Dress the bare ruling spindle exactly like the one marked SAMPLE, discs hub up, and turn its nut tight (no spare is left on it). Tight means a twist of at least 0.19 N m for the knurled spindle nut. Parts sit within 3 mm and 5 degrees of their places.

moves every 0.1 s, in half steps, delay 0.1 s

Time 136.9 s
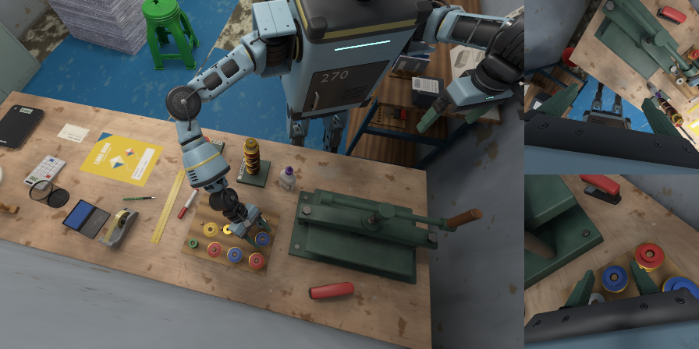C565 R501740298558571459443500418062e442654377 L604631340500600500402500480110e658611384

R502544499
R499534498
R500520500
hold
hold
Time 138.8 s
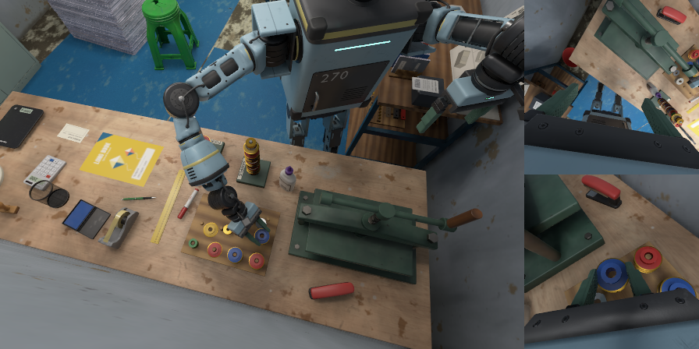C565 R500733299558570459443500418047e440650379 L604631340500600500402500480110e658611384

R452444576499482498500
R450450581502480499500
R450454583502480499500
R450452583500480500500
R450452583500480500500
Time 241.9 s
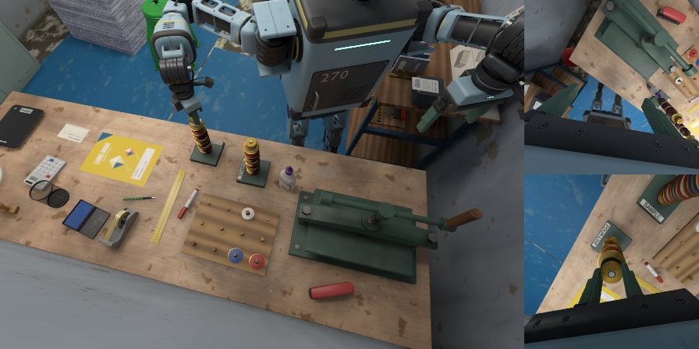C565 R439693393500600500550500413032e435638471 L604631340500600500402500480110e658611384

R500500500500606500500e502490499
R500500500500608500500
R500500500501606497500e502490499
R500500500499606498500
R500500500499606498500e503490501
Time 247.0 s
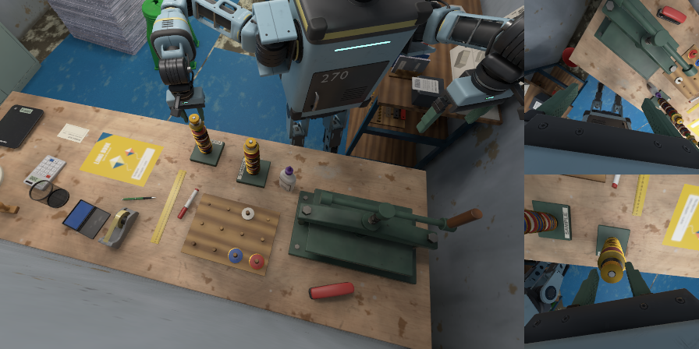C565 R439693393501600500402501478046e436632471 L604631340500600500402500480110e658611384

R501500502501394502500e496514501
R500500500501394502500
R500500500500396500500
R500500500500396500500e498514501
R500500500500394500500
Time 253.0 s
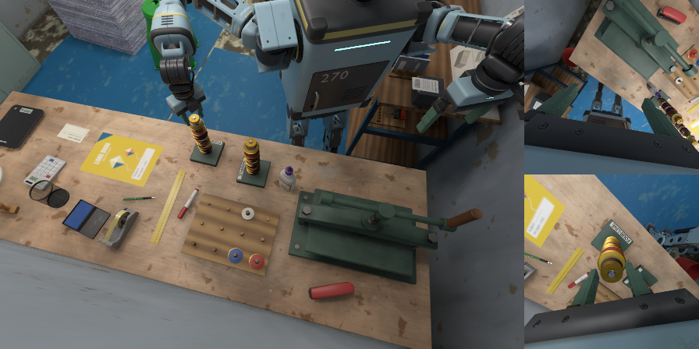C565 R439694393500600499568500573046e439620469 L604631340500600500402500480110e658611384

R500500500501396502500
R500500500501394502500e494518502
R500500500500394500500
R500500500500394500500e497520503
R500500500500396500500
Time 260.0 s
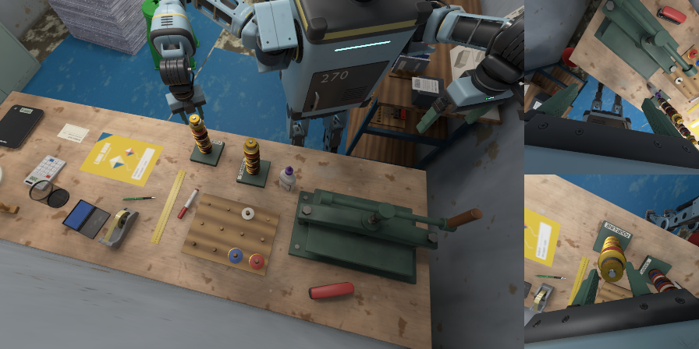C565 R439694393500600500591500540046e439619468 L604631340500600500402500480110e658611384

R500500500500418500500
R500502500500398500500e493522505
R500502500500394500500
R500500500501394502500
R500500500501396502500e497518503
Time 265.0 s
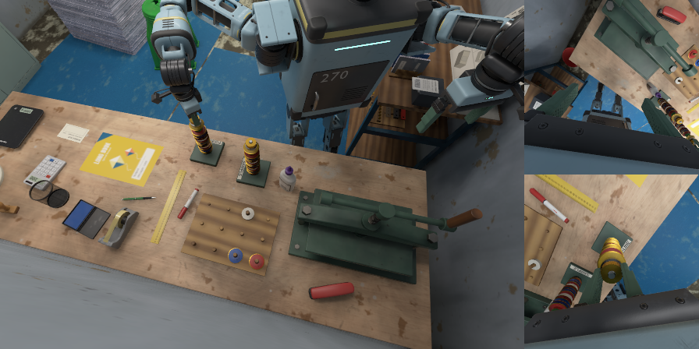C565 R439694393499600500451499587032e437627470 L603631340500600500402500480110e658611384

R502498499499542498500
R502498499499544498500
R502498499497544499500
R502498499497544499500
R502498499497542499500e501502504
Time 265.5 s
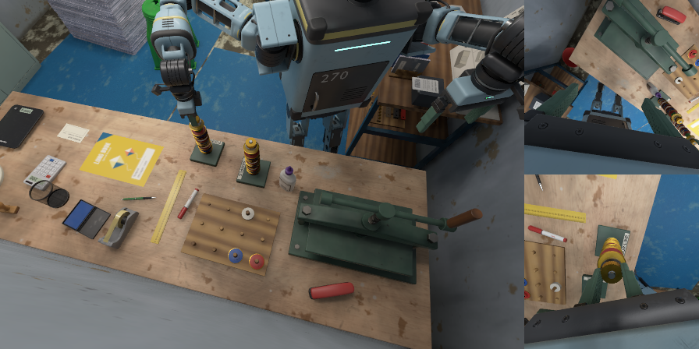C565 R439694393499600501492499600032e437625469 L603631340500600500402500480110e658611384

R500500500500496500500
hold
L500500500
hold
hold
R500500500500502500500
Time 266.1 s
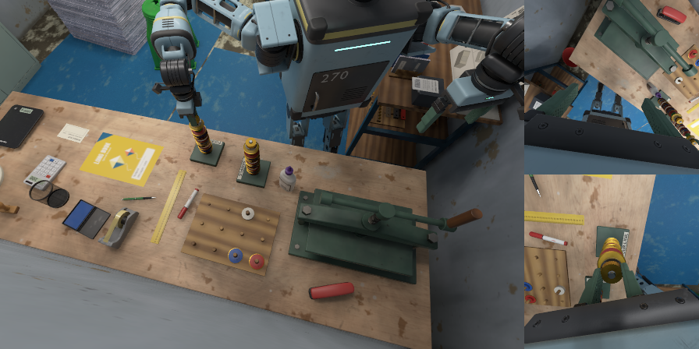C565 R439694393499600501492499600032e437625469 L604631340500600500402500480110e658611384

R500500500500504500500
R500500500500504500500
hold
R500500500500504500500
hold
R500500500500502500528
hold
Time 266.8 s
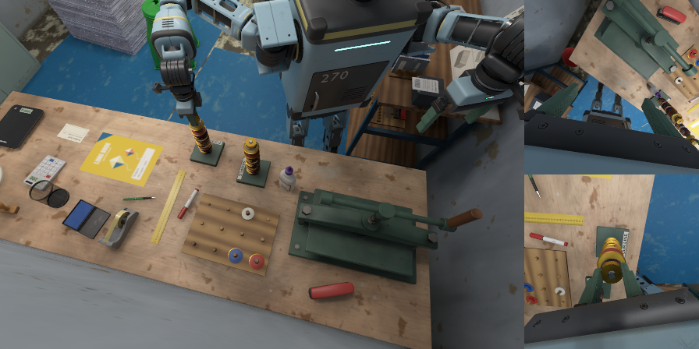C565 R439694393499600501493499600032e437625469 L603631340500600500402500480110e658611384

hold
R500500500500502500500
R500496500
R500474500
R498448501
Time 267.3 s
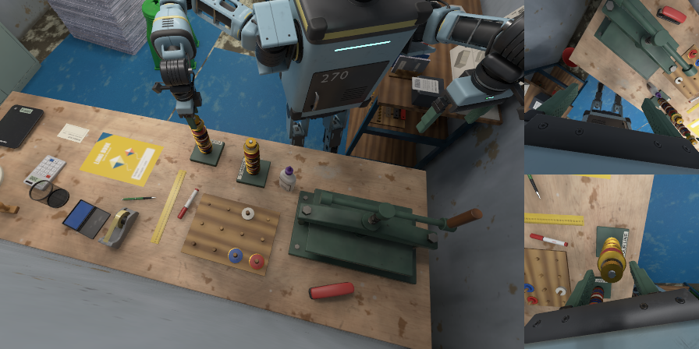C565 R439694393499600501494499600060e437625469 L603631340500600500402500480110e658611384

R481436501
R458436501
R430454501 L500500500
R411472502e495504493
R417484502e492508490
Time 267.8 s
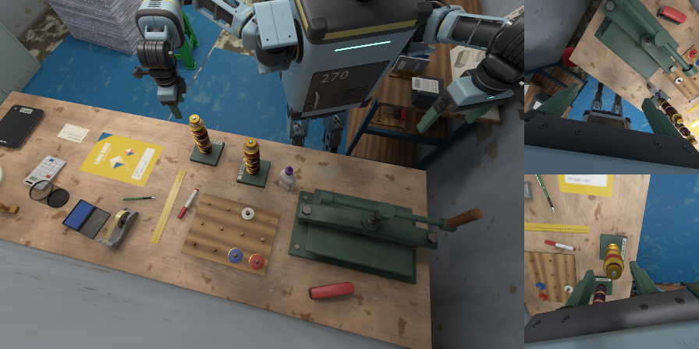C565 R428679394499600501494499600060e439622470 L604631340500600500402500480110e658611384

R439488502e493504492
R467494502
hold
hold
hold
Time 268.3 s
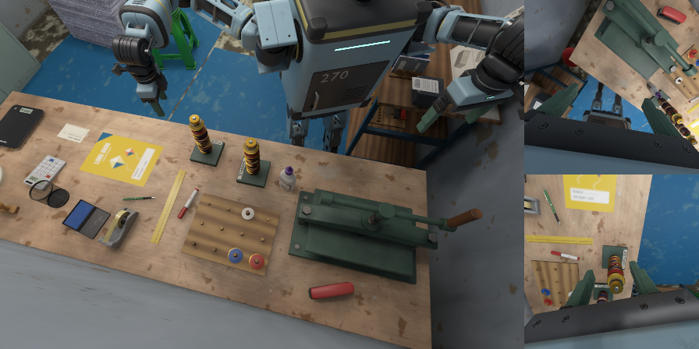C565 R417677394499600501494499600060e437623469 L604631340500600500402500480110e658611384

hold
hold
R498498501
hold
R500498500
hold
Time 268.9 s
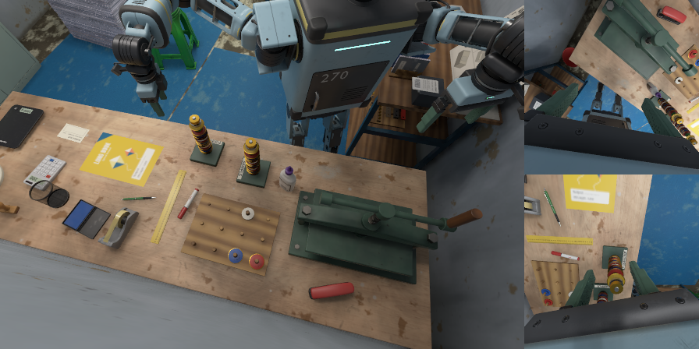C565 R417677394499600501494499600060e437623469 L604631340500600500402500480110e658611384

hold
hold
hold
hold
hold
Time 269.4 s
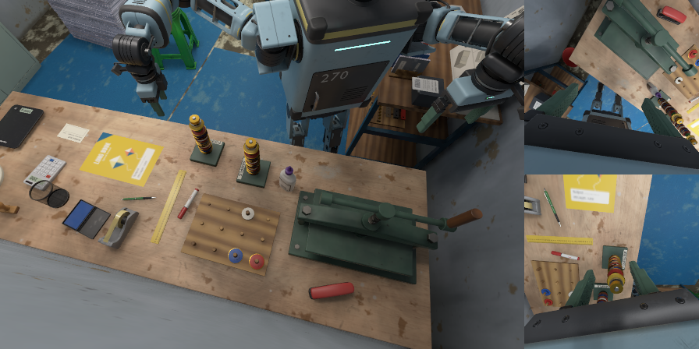C565 R417677394499600501494499600060e437623469 L604631340500600500402500480110e658611384

hold
hold
hold
hold
hold
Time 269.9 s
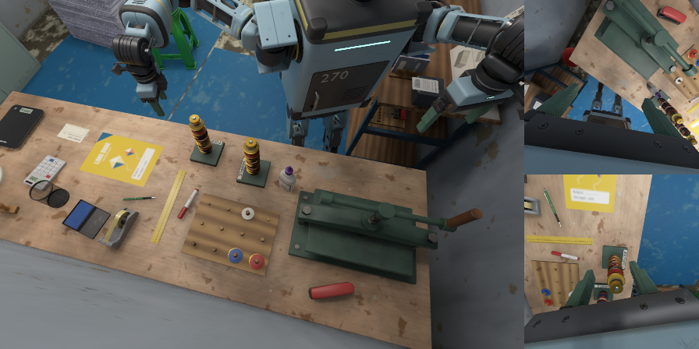C565 R417677394499600501494499600060e437623469 L604631340500600500402500480110e658611384

done
